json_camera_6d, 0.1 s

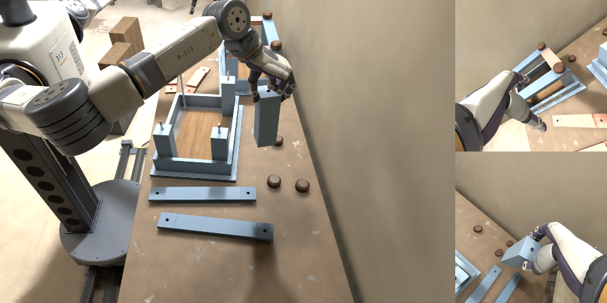R 99 -134 730, 1 69 72, 99 -12 11, 44, tips 15 16 125, 24 75 126, 6 75 126, -10 43 56, -22 42 51. L -87 -568 1231, 1 68 73, -100 3 -2, 96, tips 15 12 123, 21 -106 124, 4 -106 125, -13 -107 122, -28 -104 102. Camera 821, -1 -68 -73
{"right": {"position": [0.099, -0.134, 0.730], "rotation": [-0.163, -0.713, 0.682, 0.987, -0.124, 0.107], "gripper": 0.044, "thumb": [0.015, 0.016, 0.125], "index": [0.024, 0.075, 0.126], "middle": [0.006, 0.075, 0.126], "ring": [-0.010, 0.043, 0.056], "little": [-0.022, 0.042, 0.051]}, "left": {"position": [-0.087, -0.568, 1.231], "rotation": [0.033, 0.729, -0.684, -0.999, 0.030, -0.016], "gripper": 0.096, "thumb": [0.015, 0.012, 0.123], "index": [0.021, -0.106, 0.124], "middle": [0.004, -0.106, 0.125], "ring": [-0.013, -0.107, 0.122], "little": [-0.028, -0.104, 0.102]}}

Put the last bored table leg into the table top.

{"right": {"position": [0.068, -0.168, 0.756], "rotation": [-0.307, -0.692, 0.653, 0.952, -0.230, 0.204], "gripper": 0.030, "thumb": [0.017, 0.040, 0.120], "index": [0.023, 0.063, 0.124], "middle": [0.005, 0.061, 0.122], "ring": [-0.010, 0.044, 0.056], "little": [-0.021, 0.042, 0.051]}, "left": {"position": [-0.087, -0.568, 1.231], "rotation": [0.033, 0.729, -0.684, -0.999, 0.030, -0.016], "gripper": 0.096, "thumb": [0.015, 0.012, 0.123], "index": [0.021, -0.106, 0.124], "middle": [0.004, -0.106, 0.125], "ring": [-0.013, -0.107, 0.122], "little": [-0.028, -0.104, 0.102]}}
